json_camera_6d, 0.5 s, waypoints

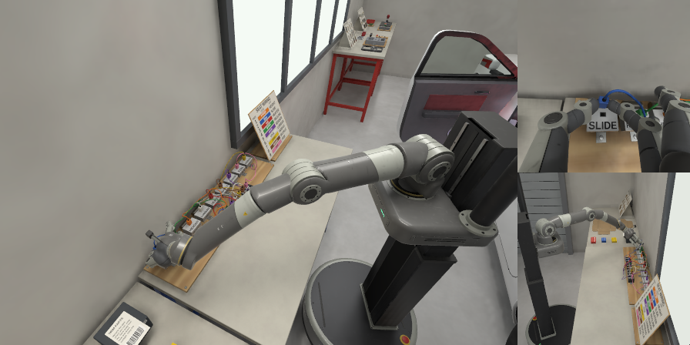R -379 288 971, -61 19 77, 48 -68 56, 13, tips 0 -20 176, 30 95 176, 0 17 178, -30 95 177. Base. Camera 951, -1 -76 -65
{"arm": {"position": [-0.379, 0.288, 0.971], "rotation": [-0.628, -0.708, -0.323, 0.480, -0.679, 0.556], "gripper": 0.013, "thumb": [0.000, -0.020, 0.176], "index": [0.030, 0.095, 0.176], "middle": [0.000, 0.017, 0.178], "ring": [-0.030, 0.095, 0.177]}, "base": [0.000, 0.000, 0.000]}

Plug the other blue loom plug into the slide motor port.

{"arm": {"position": [-0.363, 0.292, 0.981], "rotation": [-0.649, -0.662, -0.374, 0.392, -0.713, 0.581], "gripper": 0.000, "thumb": [0.000, -0.014, 0.174], "index": [0.030, 0.094, 0.176], "middle": [0.000, 0.007, 0.175], "ring": [-0.030, 0.094, 0.176]}, "base": [0.000, 0.000, 0.000]}
